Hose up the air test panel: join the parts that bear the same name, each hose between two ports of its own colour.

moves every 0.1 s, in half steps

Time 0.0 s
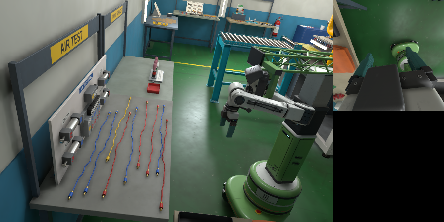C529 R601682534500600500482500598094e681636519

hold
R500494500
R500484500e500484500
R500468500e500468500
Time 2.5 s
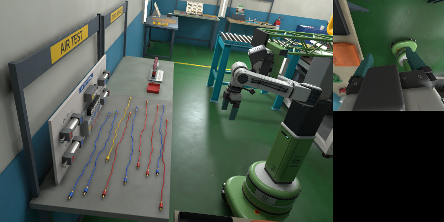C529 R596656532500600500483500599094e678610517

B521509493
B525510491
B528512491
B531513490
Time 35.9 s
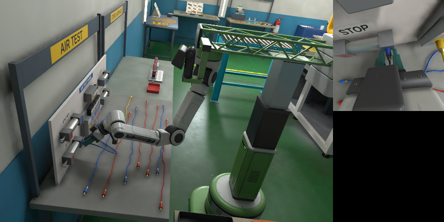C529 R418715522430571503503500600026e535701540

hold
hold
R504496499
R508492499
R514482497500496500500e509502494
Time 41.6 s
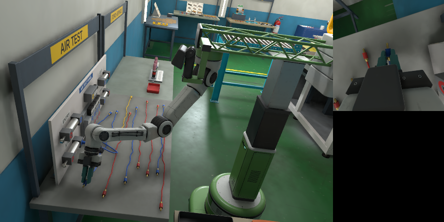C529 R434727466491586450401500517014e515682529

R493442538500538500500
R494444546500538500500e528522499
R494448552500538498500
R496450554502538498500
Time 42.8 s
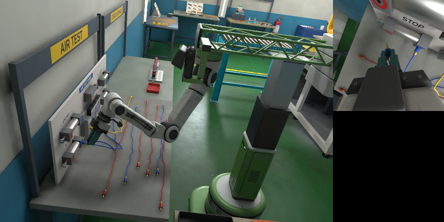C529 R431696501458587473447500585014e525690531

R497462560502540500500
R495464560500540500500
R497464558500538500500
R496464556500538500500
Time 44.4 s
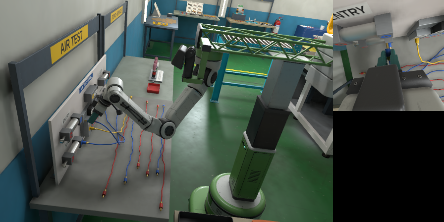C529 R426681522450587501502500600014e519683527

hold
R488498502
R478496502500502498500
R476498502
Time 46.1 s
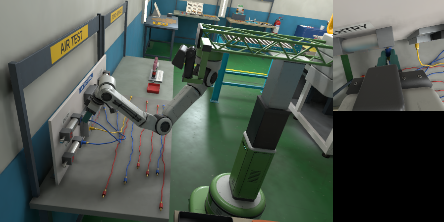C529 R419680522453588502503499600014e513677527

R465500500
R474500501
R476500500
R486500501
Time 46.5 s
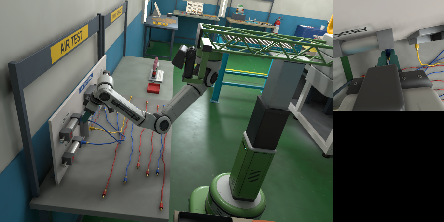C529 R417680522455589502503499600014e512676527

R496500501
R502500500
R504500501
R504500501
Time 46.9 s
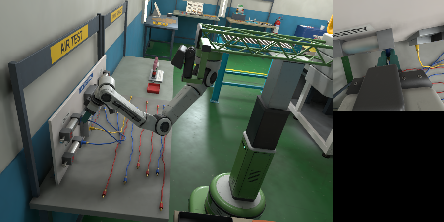C529 R417680522451587502503500600014e514679527

hold
hold
R504500501500500500512
hold
hold
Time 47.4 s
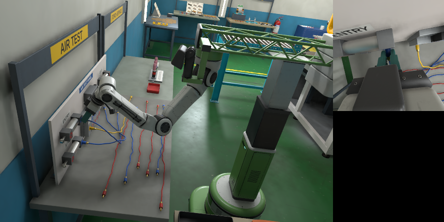C529 R418681522450587502503500600016e514679527

hold
hold
hold
R502496502
R506490501
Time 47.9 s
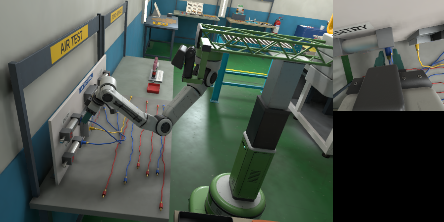C529 R418680523451587502503500600026e514679527

R514478497500496500500
R523466494500492500500
R532464486500484500500
R538470477500474500500
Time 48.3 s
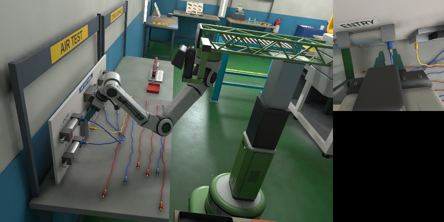C529 R424674520450587497495500600026e515678526

R542484464500464498500
R544502453500460498500
R547522444500460500500
R548540440500460500500
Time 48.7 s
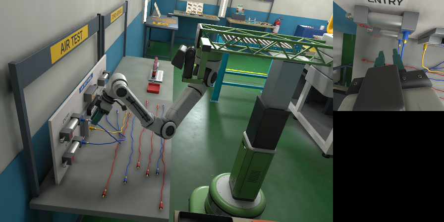C529 R433676510453587484467500594026e520682525

R547550438500460500500
R547556436500460500500e544534506
R545558437500460500500
R543558437500460500500
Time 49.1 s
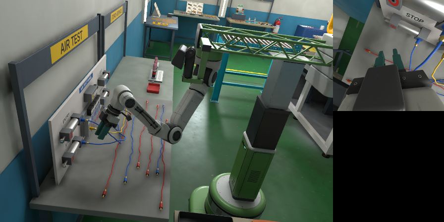C529 R442688497460587471441500581026e529689527

R540560440500460498500
R539558438498458498500
R537558438498460500500
R535558438500460500500
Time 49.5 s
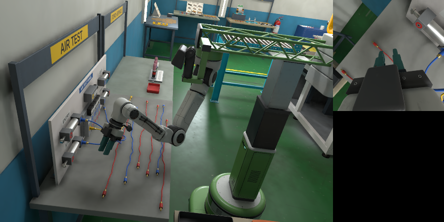C529 R450700484470587461420500560026e534695530

R535558438500460500500
R532558441498460500500
R528558442498460500500
R524558445500460500500
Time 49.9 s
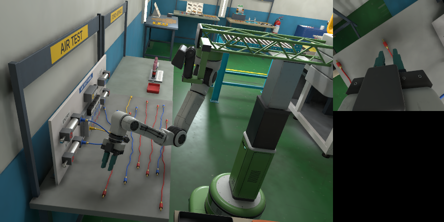C529 R457713471483587453406500535026e536697532

R519558452500460500500
R513558461500462500500
R505554473498468500500
R499550484498474500500e489492496
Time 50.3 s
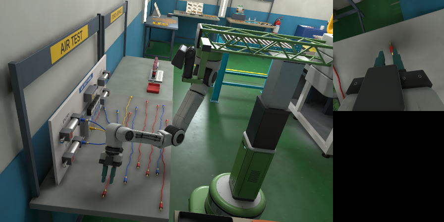C529 R459725463495587450400500510026e534696532

R497540493500484500500
R495526495500492500500
R494512499
hold
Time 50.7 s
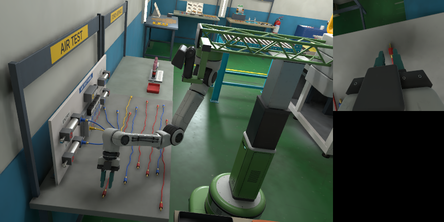C529 R458730463498587450400500504026e532695532

hold
hold
R498504500
R496510499
R491520498500498500500
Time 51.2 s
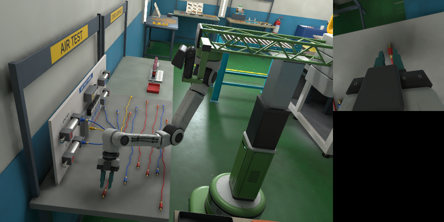C529 R457731462498587450400500504026e532694532

R489528498
R492532500
R498528498
R500520500
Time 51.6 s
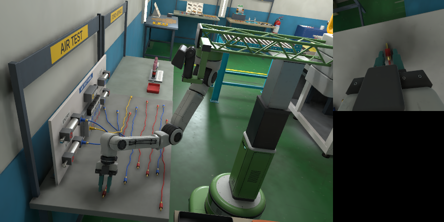C529 R456737462499587450400500503026e531694532

R500512500
hold
hold
R500500502500500500474
hold
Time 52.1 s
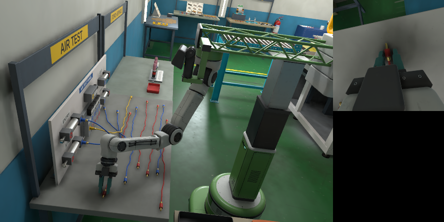C529 R456738462499587450400500503026e531694532

hold
hold
hold
hold
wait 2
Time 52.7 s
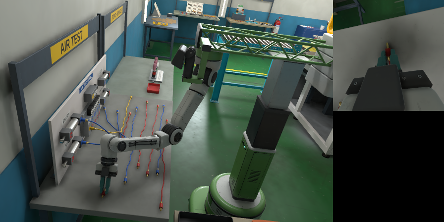C529 R456738462498587450400500503014e531694532

R502494500
R500486500
R496472501500508500500
R493464503500516500500
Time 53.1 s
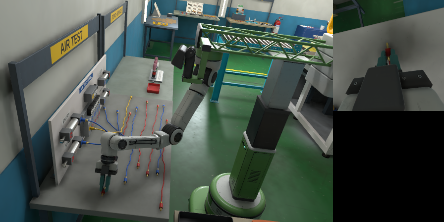C529 R455736462498587450400500505014e531694532

R489466508500526500500
R484474511500534500500
R481476516500538500500
R475476519500538500500
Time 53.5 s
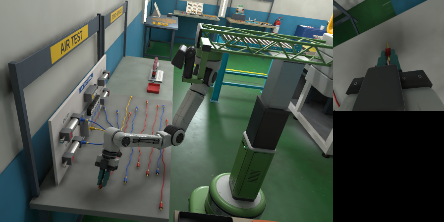C529 R452729465485587452405500530014e533695532

R473478521500538500500
R474480523500538500500
R472480524502538500500
R472482526502538500500
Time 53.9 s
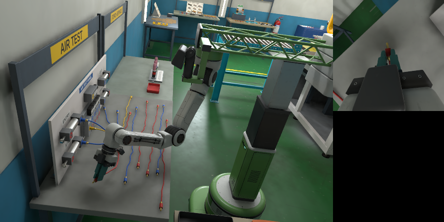C529 R446725470473587459417500555014e534696532

R472482524500538500500
R474482525500538502500e506496489
R474484525500538502500
R474486525500538500500
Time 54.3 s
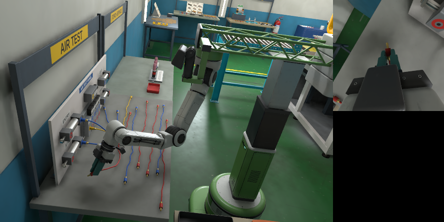C529 R440721475462587468435500576014e535695530

R473486528502538500500
R474486525502538500500
R474486525500538500500
R474488525500538500500
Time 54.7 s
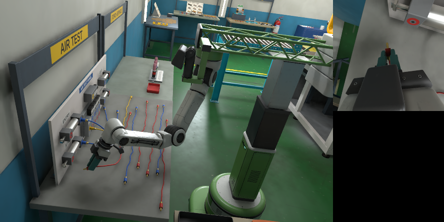C529 R435719481455587479459500591014e534692528

R477488527500538500500
R478488524500538500500
R480490524500538500500
R483492519502538500500
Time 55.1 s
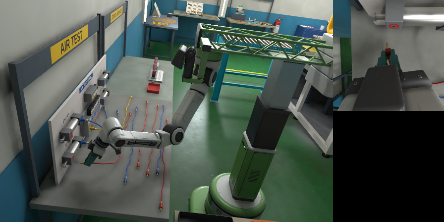C529 R430717486452587492485500599014e531690525

R485492515502532502500
R484492511500526502500
R483494505500514500500
R482496501500506500500
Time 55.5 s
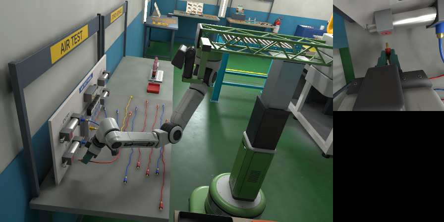C529 R427716488451587501500500600014e529686523

R488500500
R492500501
hold
hold
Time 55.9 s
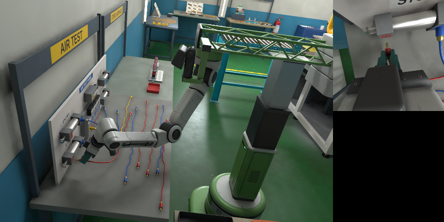C529 R425716488451587501501500600014e527685523

hold
R488496500500502498500
R476496502
R474496503498502498500
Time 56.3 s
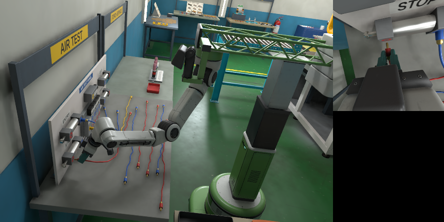C529 R422715488451587501502500600014e525683522

R482498501
R486498501
R490498500
R494500501
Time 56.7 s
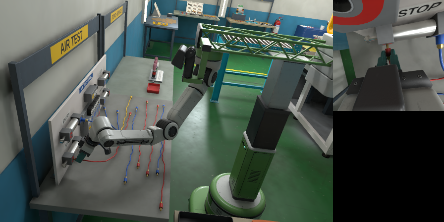C529 R420715488452588501502500600014e522681522

hold
hold
R488500500
R480500502
R472500501
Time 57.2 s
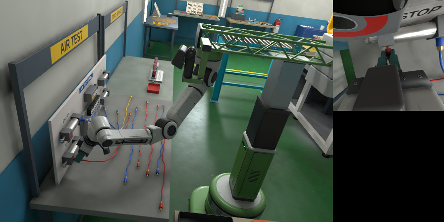C529 R418715488453588501502500600014e521679522

R470500502
R465498500499502504500
R464496501
R465496500
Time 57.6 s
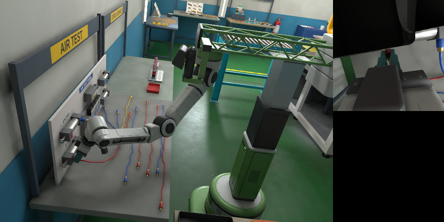C529 R416716488455589502504499600014e518676521

hold
R488494500
R500494500
R506494501
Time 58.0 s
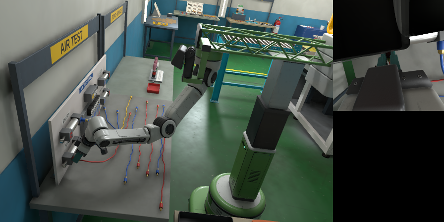C529 R416716488452588501503500600013e518677522

R508494500
hold
hold
R509494502500500500512
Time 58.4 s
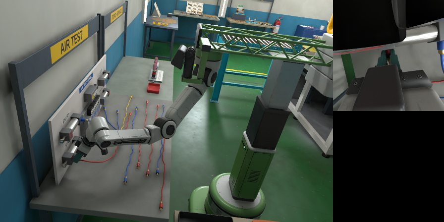C529 R416716488451587501503501600013e519679522

hold
hold
hold
hold
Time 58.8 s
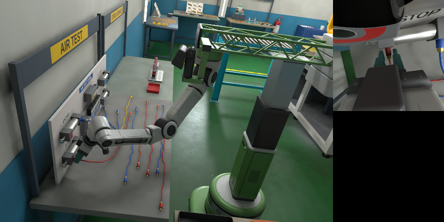C529 R417715488451587501503501600025e521679522

R500500500
hold
R504494499
R508484500
R513466502500502500500e510496488
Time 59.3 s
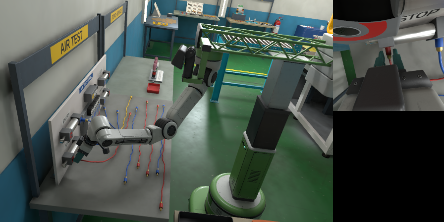C529 R418714488451587501503501600025e521680522

R517446505502504500500
R521422514502510500500
R524408528500518500500
R531406545500524500500
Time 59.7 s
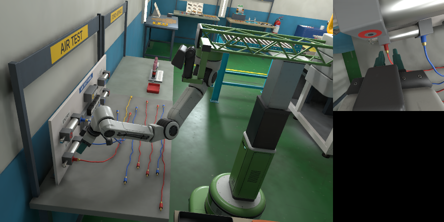C529 R422699491451587504510500600025e523678518

R539412558500526500500
R547422566500526500500
R553432574502526500500
R558448581502526500500e525508491
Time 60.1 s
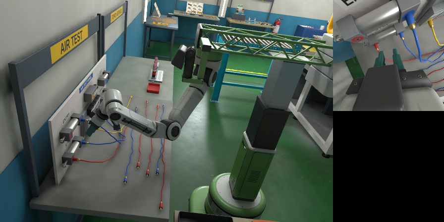C529 R431683504453587513528501596025e525678517

R563464586502524500500e539506480
R566484589500524500500e550508476
R566500593502526500500e555510479
R566514593502526500500e560512483
